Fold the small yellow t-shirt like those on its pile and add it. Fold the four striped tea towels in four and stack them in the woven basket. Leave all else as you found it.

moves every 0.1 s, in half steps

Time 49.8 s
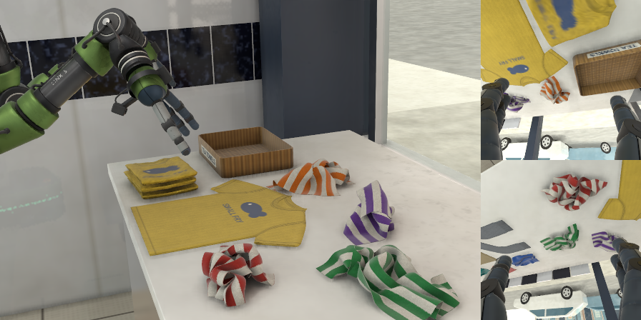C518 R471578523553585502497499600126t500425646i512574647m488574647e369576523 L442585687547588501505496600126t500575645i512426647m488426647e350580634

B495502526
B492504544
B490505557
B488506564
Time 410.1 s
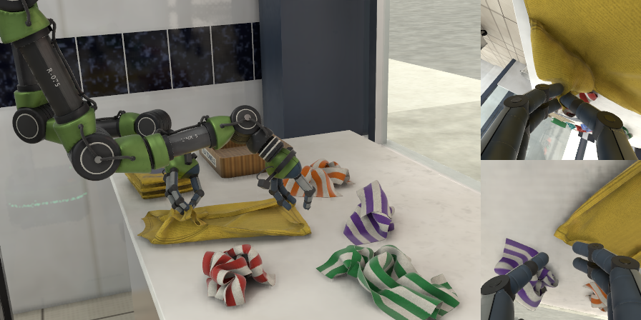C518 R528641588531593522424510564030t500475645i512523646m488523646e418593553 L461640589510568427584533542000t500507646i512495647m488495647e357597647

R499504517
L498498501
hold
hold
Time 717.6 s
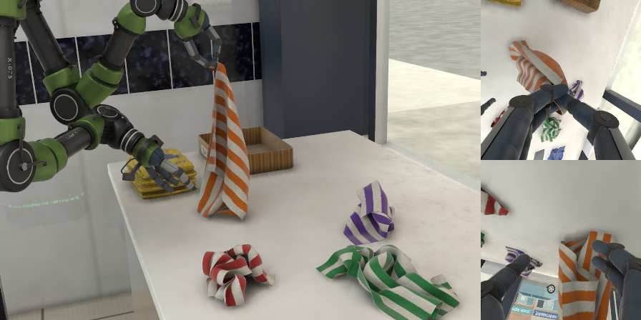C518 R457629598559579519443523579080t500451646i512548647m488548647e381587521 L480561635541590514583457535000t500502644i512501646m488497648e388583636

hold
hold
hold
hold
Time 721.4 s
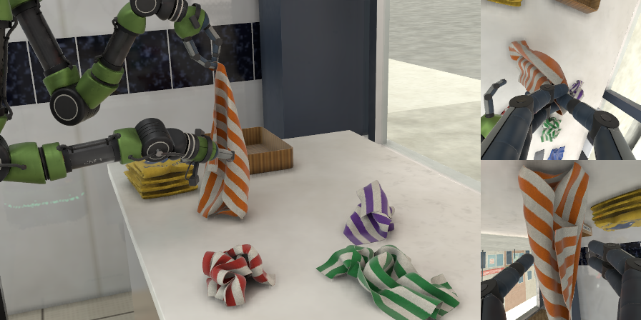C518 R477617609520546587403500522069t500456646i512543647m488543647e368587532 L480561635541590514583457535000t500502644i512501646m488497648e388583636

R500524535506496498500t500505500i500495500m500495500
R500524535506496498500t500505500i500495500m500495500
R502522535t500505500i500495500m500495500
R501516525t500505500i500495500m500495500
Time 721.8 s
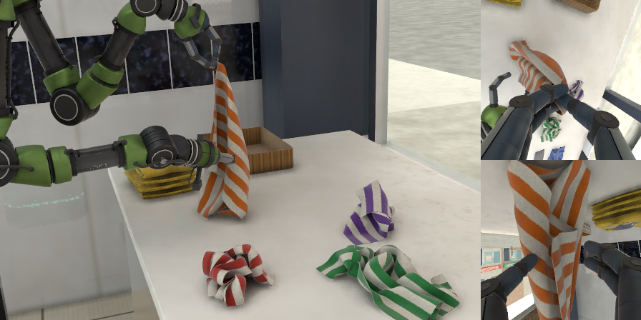C518 R477621614518543589402500520058t500462646i512537647m488537647e372587532 L480561635541590514583457535000t500502644i512501646m488497648e388583636

R500508515t500505500i500495500m500495500
Rt500505500i500495500m500495500
Rt500505500i500495500m500495500
Rt500505500i500495500m500495500
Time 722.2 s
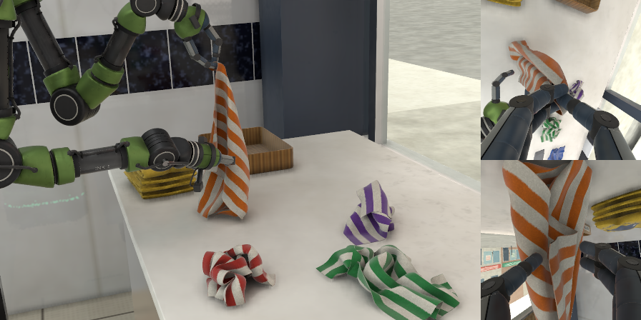C518 R477622616518542589402500520046t500468646i512532647m488532647e373588532 L480561635541590514583457535000t500502644i512501646m488497648e388583636

Rt500505500i500495500m500495500
Rt500505500i500494500m500495500
Rt500505500i500495500m500495500
Rt500505500i500495500m500495500
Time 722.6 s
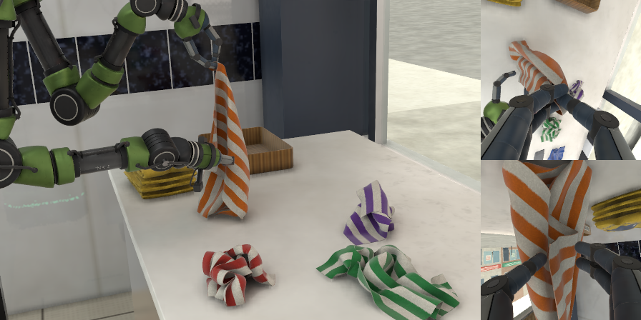C518 R477622616518542589402500520035t500474646i512525647m488526647e373588533 L480561635541590514583457535000t500502644i512501646m488497648e388583636

Rt500505500i500495500m500495500
Rt500505500i500494500m500495500
Rt500505500i500495500m500495500
Rt500505500i500494500m500495500
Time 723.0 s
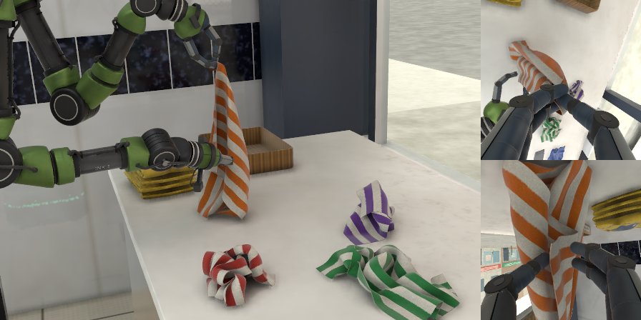C518 R477622616518542589402500520023t500480646i512520647m488520647e373588533 L480561635541590514583457535000t500502644i512501646m488497648e388583636

Rt500505500i500494500m500495500
Rt500505500i500494500m500495500
Rt500505500i500494500m500495500
Rt500505500i500494500m500495500
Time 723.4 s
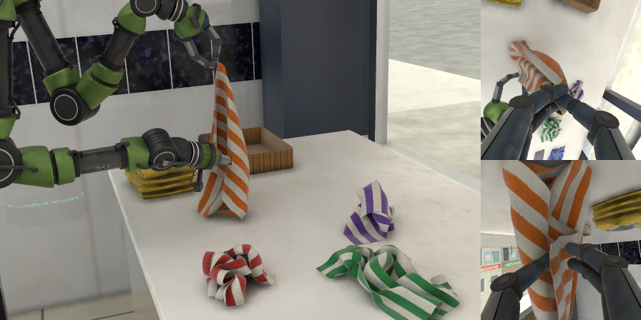C518 R477622616518542589402500520011t500485646i512513647m488515647e373588532 L480561635541590514583457535000t500502644i512501646m488497648e388583636

Rt500505500i500494500m500495500
Rt500505500i500494500m500495500
Rt500505500i500494500m500495500
Rt500505500i500494500m500495500
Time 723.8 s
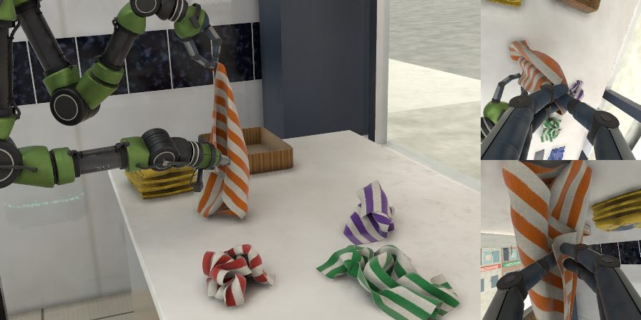C518 R477622616518542589402500520000t500491646i512507647m488509647e373588532 L480561635541590514583457535000t500502644i512501646m488497648e388583636

Rt500506500i500494500m500494500
Rt500507499m500494499
Rt500502499i500493498m500493499
Rt500509496i500491496m500494497
Rt500518491i500483492m500487494
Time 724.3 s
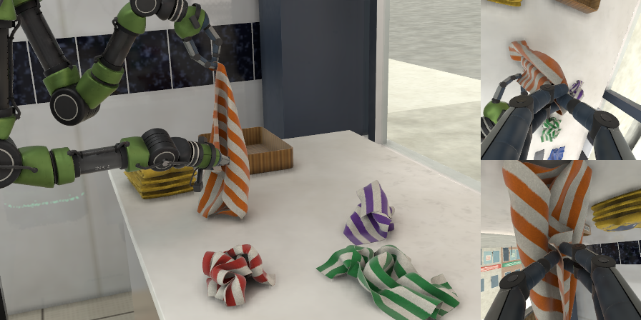C518 R477622616518542589402500520000t500491647i512506649m488506648e373588532 L480561635541590514583457535000t500502644i512501646m488497648e388583636

Rt500527485i500477488m500481490
Rt500529483i500475487m500479489
hold
Ri500476487
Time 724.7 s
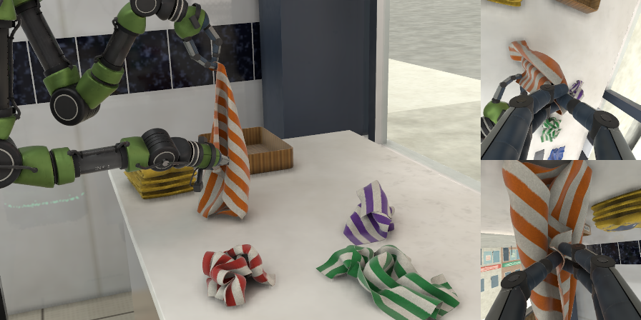C518 R477622616518542589402500520000t500494646i512505649m488505647e373588532 L480561635541590514583457535000t500502644i512501646m488497648e388583636

Rt500526485
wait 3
R498486494492502502500 L491502507503500495500
R499474488482508503500 L485504513504500491500
R501464483474512505500 L478508517504500486500
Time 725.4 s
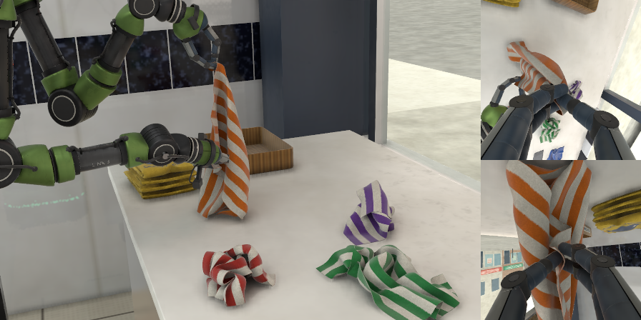C518 R477620615519547586402500522000t500494646i512505649m488505647e373588532 L479561636543589515582454534000t500502644i512501646m488497648e386584637

R503460481469514507500 L474508518504502484500
R504458478469516509500 L474508518504502484500
R504458478469516507500 L474510520504500484500
R504458476470514502500 L476510517504500486500
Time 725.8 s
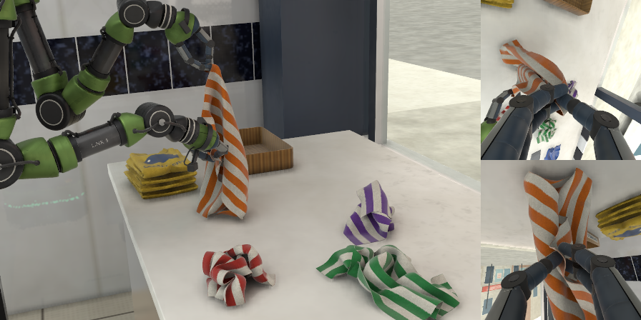C518 R478614612523561576404500530000t500494646i512505649m488505647e374588532 L475563639551585517578447533000t500502644i512501646m488497648e377587640

R502460477470510496500 L476510517504500486500
R500462477472504489500 L475508513504500486500
R496464478472500483500 L475508513504500486500
R495466481473498479500 L476508511504500486500
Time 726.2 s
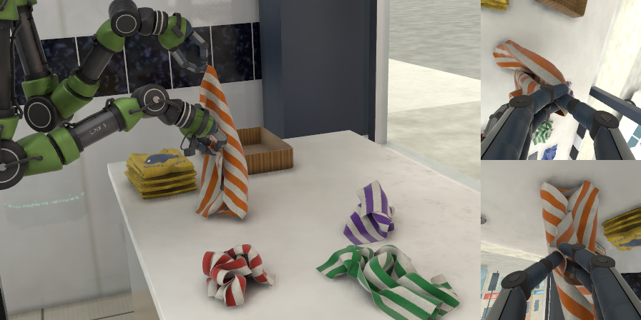C518 R479609608529570565406510531000t500494646i512505649m488505647e375588531 L472564642557580519574441532000t500502644i512501646m488497648e368589642

R494466479473496477500 L476508511505500488500
R494468479473496477500 L476510511505500488500
R495466481475496478500 L477510513505500488500
R495466481475496478500 L477510513504500486500
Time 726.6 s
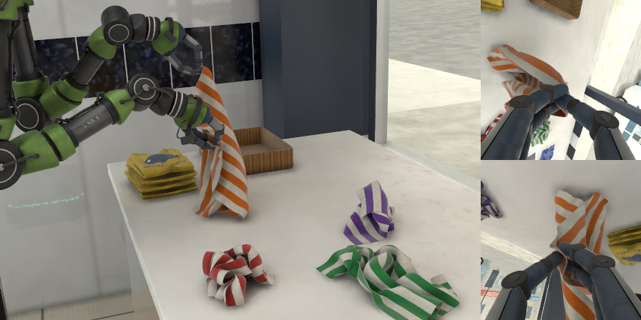C518 R478604605537575555407526527000t500495646i512505649m488505647e374588529 L469565643562576520570435530000t500502644i512501646m488497648e359589644

R495466481475496476500 L477508513504500486500
R494466479473496477500 L476508511503500489500
R494468479473494477500t500525485 L474508511503500489500
R494468479473496477500 L476508511503500489500
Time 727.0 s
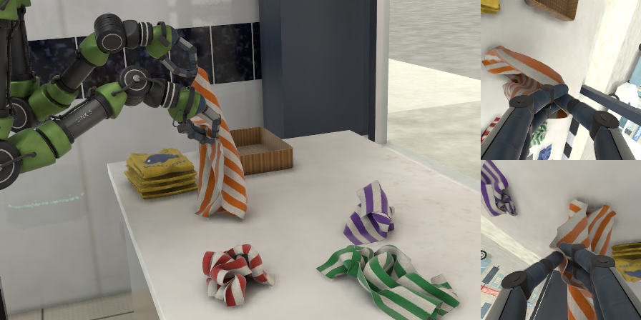C518 R478599601545577545411540520000t500495646i512505649m488505647e373587527 L466567645566572522566430529000t500502644i512501646m488497648e351589647

R495468481475496476500 L476508511504500486500
R493464481476496475500 L476510511504500486500
R491464482480496472500 L474510511504500486500
R484462482482496472500 L472510510506500484500
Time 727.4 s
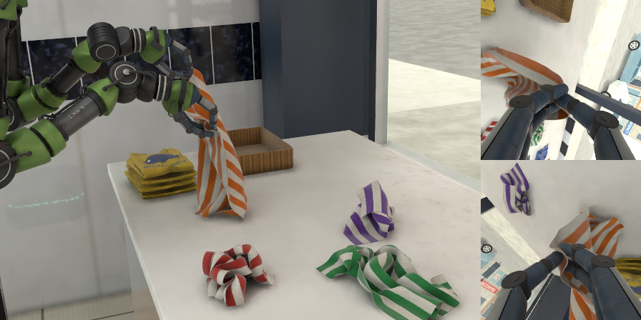C518 R477594598554576536417554512000t500495646i512505649m488505647e372586525 L463568647571566523561425527000t500502644i512501646m488496648e342588650

R482460482485496469500 L470510511506500484500
R481458483489496468500 L469510509506500484500
R481458483490496465500 L470508511506500484500
R481458485490496465500 L470508511505500482500
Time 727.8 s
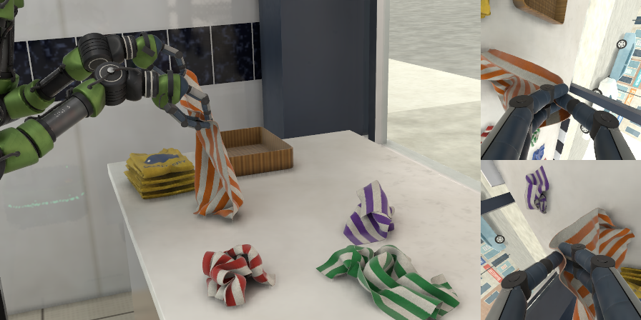C518 R475587595566568532427568506000t500495646i512505649m488505647e368584519 L458570649577559525554419525000t500502644i512501646m488496648e332586653

R481458485490496465500 L470510511505500482500
R481458485490496465500 L471510508505500482500
R481458483490496465500 L471512508508500483500t500479487
R481460483490496465500 L472510510508500483500
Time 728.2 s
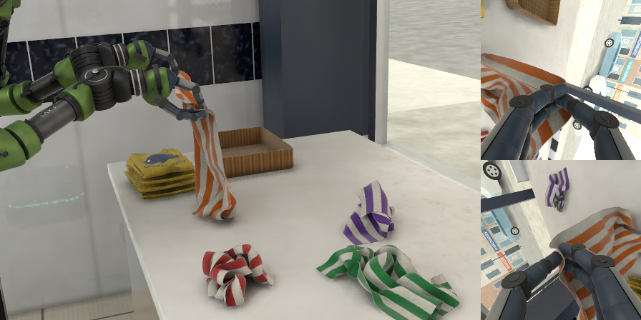C518 R472581593577556530441581501000t500495646i512505649m488505647e365582512 L454571651582551527546414523000t500502644i512501646m488496648e322583656

R481460483490496465500 L471510508508500483500
R481460485490496465500 L472510510505500482500
R483462484491496467500 L473510508506500484500
R488472489 L479508506
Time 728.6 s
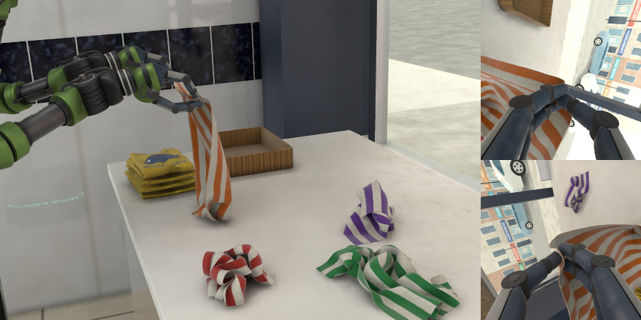C518 R470574590585543529456590495000t500495646i512505649m488505647e362579506 L450573652586542529538410520000t500502644i512501646m488496648e315579659

R492482494496498487500 L488504503502500493500
R498492499
hold
L500500500
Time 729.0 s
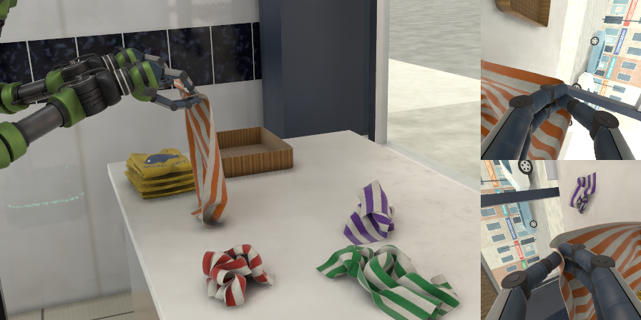C518 R469573590587540529460591494000t500495646i512505649m488505647e361578505 L449573652587540529536409519000t500502644i512501646m488496648e313578659

hold
hold
R498496499 L498494501
R499484498e500484500 L498484501e498484501
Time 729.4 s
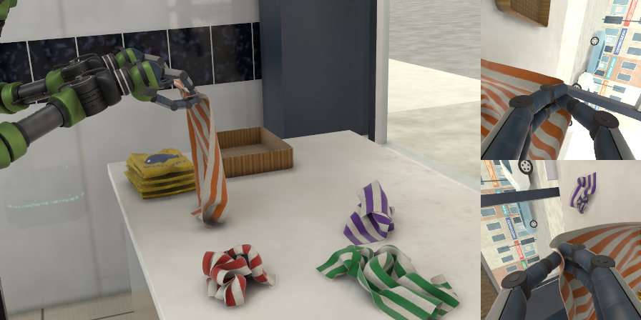C518 R469573590587540529460591494000t500495646i512505649m488505647e361578505 L449573652587540529536409519000t500502644i512501646m488496648e313578660

R500466500e500466500 L498466501e498466501
R500446500e500450500 L500448500e500450500
R500432500e502444501 L500432500e502444499
R498430501e502442501 L500430500e502442499
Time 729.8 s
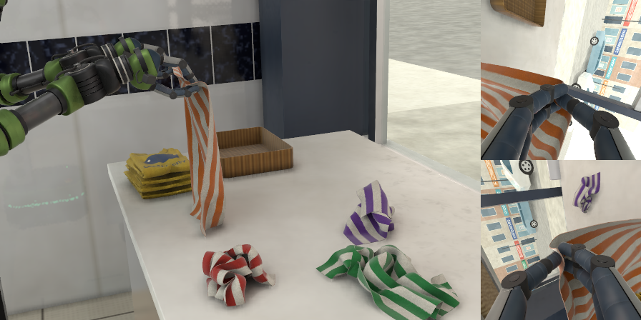C518 R469565590587540529460591494000t500495646i512505649m488505647e361572505 L449565653587540529536409519000t500502644i512501646m488496648e313572659

R498434501e500442500 L499432498e500442500
R498440501e500442500 L499440498e500442500
R500442500e500442500 L499442498e500442500
R499446498e500442500 L500446500e498442501
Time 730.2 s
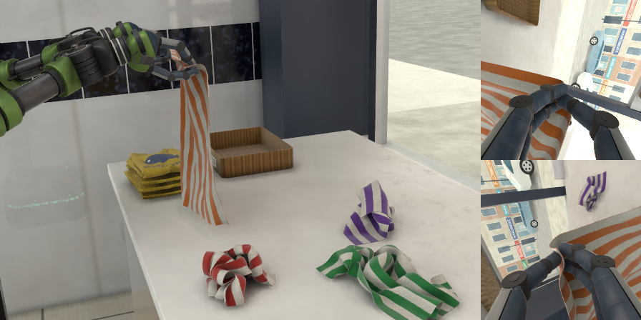C518 R469555590587540529460591494000t500495646i512505649m488505647e362563505 L449555652587540529536409519000t500502644i512501646m488496648e313563660

R499454498e498442499 L500454500e498440501
Re498458499 Le496456501
L498486501
hold
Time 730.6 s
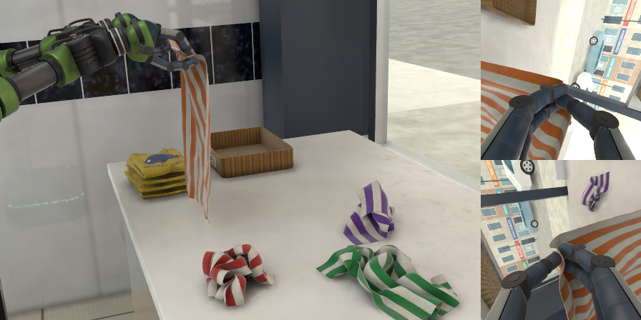C518 R469551589587540529460591494000t500495646i512505649m488505647e361555505 L449551652587540529536409519000t500502644i512501646m488496648e313556660

hold
hold
hold
hold
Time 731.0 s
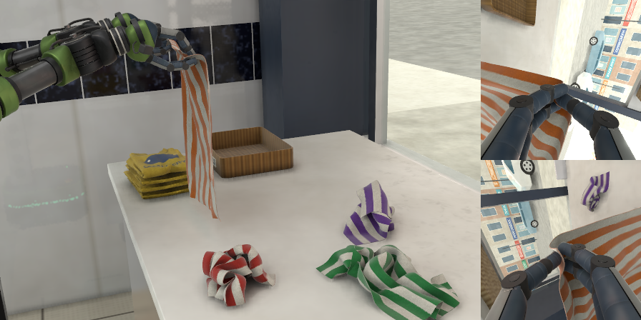C518 R469550589587540529460591494000t500495646i512505649m488505647e361555505 L449550653587540529536409519000t500502644i512501646m488496648e313556660

hold
hold
hold
hold
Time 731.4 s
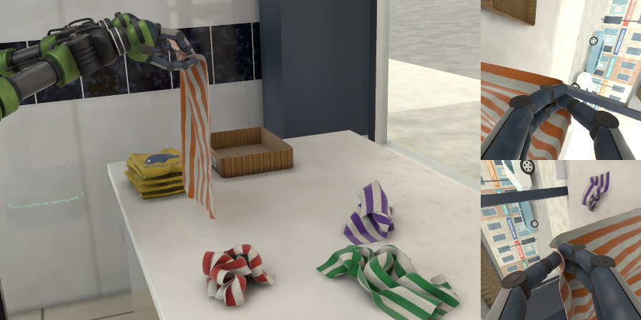C518 R469550589587540529460591494000t500495646i512505649m488505647e361555505 L449550652587540529536409519000t500502644i512501646m488496648e313556660

hold
hold
hold
hold
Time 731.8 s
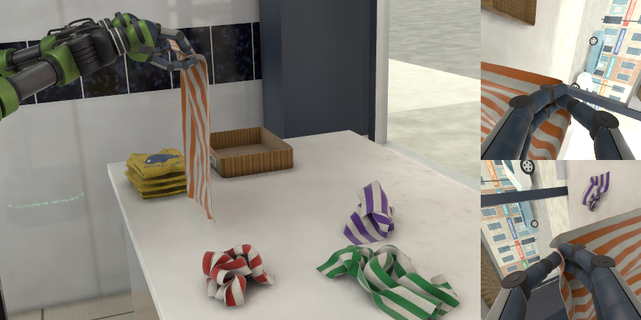C518 R469550589587540529460591494000t500495646i512505649m488505647e361555505 L449550652587540529536409519000t500502644i512501646m488496648e313556660

hold
hold
R510514506498500507500 L511514501498500507500
R521528509494500514500 L520528505496500514500
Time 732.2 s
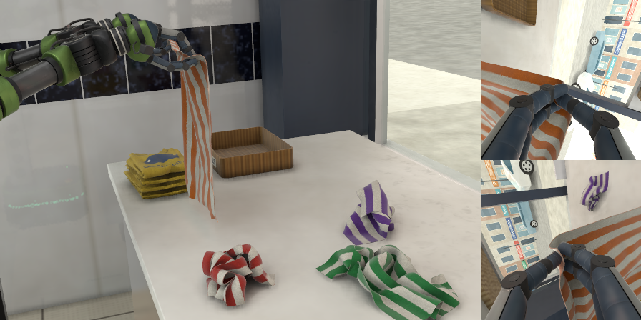C518 R470551590586542529458591494000t500495646i512505649m488505647e361555505 L449551653586542529537409520000t500502644i512501646m488496648e313556659

R532540512491500521500 L529540508493500521500
R537546512492500523500 L534546511492500523500
R541546513493500521500 L539546512493500521500
R544546515495500518500 L543546513495500518500
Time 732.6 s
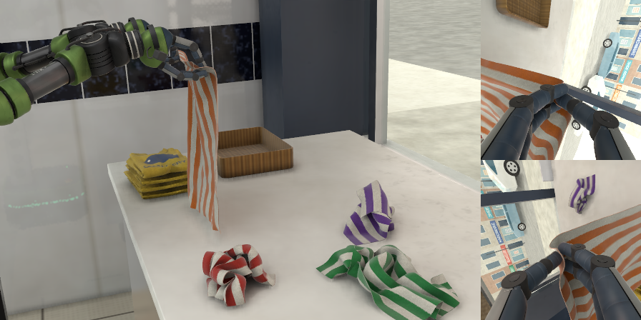C518 R475559592581552527448585490000t500495646i512505649m488505647e363559512 L455559654581552527547415523000t500502644i512501646m488496648e318559655

R547544514494500516500 L546544514494500516500
R548542515494500514500 L548542515496500514500
R550542515496500514500 L551542517496500514500
R551544517496500514500 L551544517496502514500
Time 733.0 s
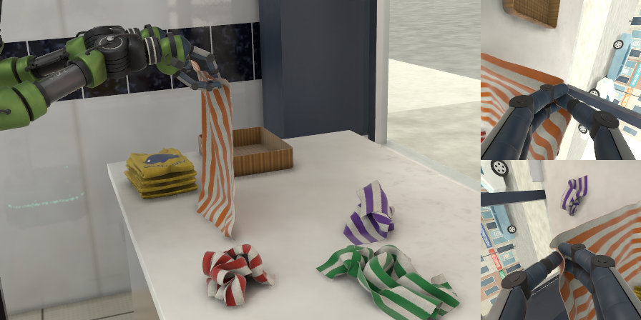C518 R483566594576559525442580488000t500495646i512505649m488505647e367562520 L462566657576559526554420525000t500502644i512501646m488496648e325562650

R551544517496500514500 L551544517496500514500
R551544517496500514500 L551544517496500514500
R549544517496500514500 L551544517496500514500
R548544515496500514500 L548544515496500514500
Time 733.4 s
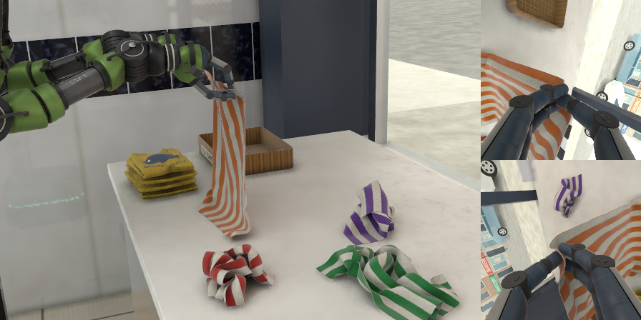C518 R491573597572565524436575486000t500495646i512505648m488505647e373565527 L470573659572565524560424527000t500502644i512501646m488496648e334564647

R546546516496500514500 L546546516496500514500
R546546514496500514500 L546546516496500514500
R546546514496500514500 L546546516496500514500
R546546516496500514500 L546546516496500514500
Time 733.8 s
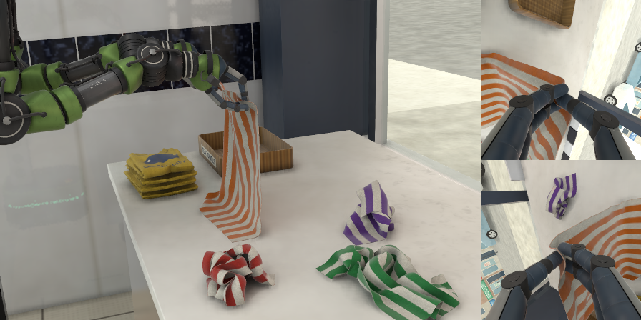C518 R499581599567571522430570484000t500495646i512505648m488505647e379566533 L478581662567571522565430529000t500502644i512501646m488496648e343566646

R546546516496500514500 L544546515494500514500
R544548517496500514500 L544546515494500514500
R544546515496500514500 L546546514496500514500
R544546515496500514500 L546546514496500514500
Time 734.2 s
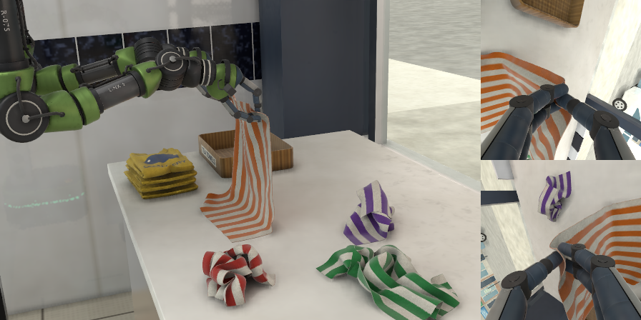C518 R506589602561577520425564483000t500495646i512505648m488505647e386567539 L485588664561577520570436531000t500502644i512501646m488496648e352567646

R544548515496500514500 L544548515496500514500
R544550515494500514500 L542550515496500514500
R543552513494500514500 L541550513496500514500
R541550513494500514500 L541550513496500514500
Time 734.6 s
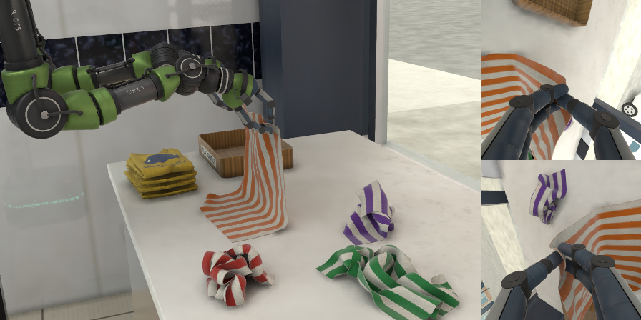C518 R513597604555582518421558481000t500495646i512505648m488505647e394567544 L492597667555581518575442532000t500502644i512501646m488496648e361567646

R541550513496500514500 L541550513496500514500
R541550513496500516500 L541550513494500514500
R541552513496500516500 L541550513494500514500
R541552513496500516500 L541550513494500514500
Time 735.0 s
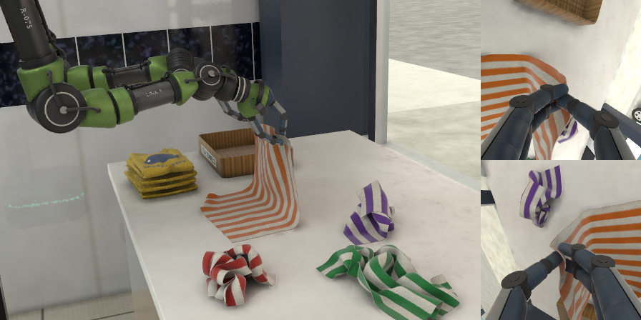C518 R520605606548586516416550479000t500495646i512505648m488505647e403566549 L499605669548586516579449534000t500502644i512501646m488497648e370566647

R541552513496500514500 L542552515496500516500
R539548514496500514500 L539548514496500514500
R528534511 L528534511
hold
